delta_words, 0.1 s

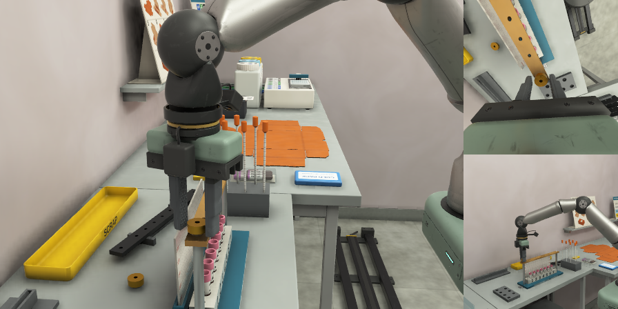R -46 265 558, 0 100 0, 90 0 -44, 36. Camera 442, 0 30 95, 100 0 0

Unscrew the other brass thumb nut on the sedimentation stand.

R right 0 cw 26
